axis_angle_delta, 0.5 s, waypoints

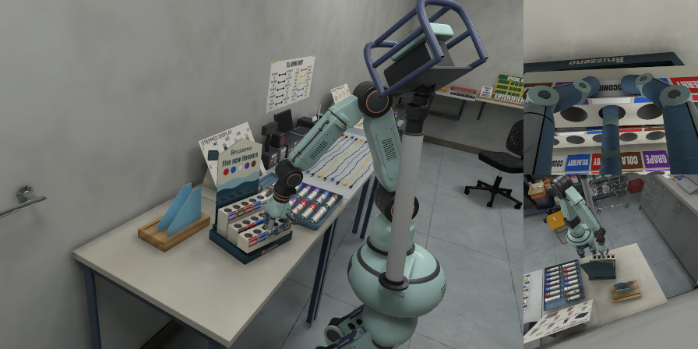R 343 191 104, 17 -4 -99, 76 64 10, 21, tips 0 -22 147, 20 9 147, -10 6 149. Base. Camera -112 1261 853, 40 -82 -41, -87 -48 11

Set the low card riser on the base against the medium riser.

position: 0.5 -2.7 -0.8; rotation: -0.24 -0.23 0.94 0.5; gripper: 0.6; thumb: 0.0 0.0 0.0; index: -0.3 0.2 0.0; middle: 0.9 -0.5 -0.4
base: 0.0 0.0 0.0
